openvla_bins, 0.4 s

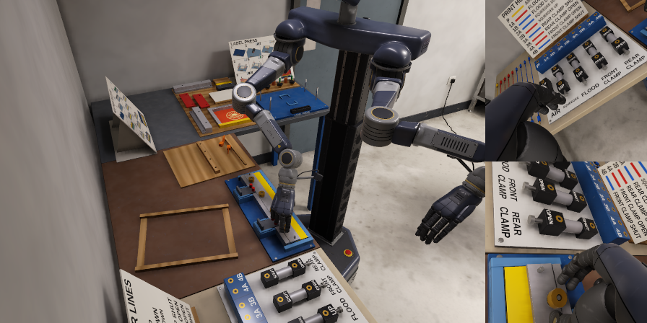R 156 225 1272, 1 80 60, -25 58 -77, 33, tips 15 23 124, 23 71 125, 6 71 125, -10 40 66, -21 39 60. L 537 182 982, 1 80 60, 91 -26 33, 96, tips 15 12 123, 21 -106 124, 4 -106 125, -13 -107 122, -28 -104 102. Base. Camera 1014, -1 -80 -60

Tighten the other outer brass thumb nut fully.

127 135 133 128 128 128 89 128 128 128 128 128 128 128 128 128 128 128 128 128 128 128 128 128 128 128 128 128 255 128 128 128 128 128 128 128 128 128 128 128 128 128 128 128 128 128 128
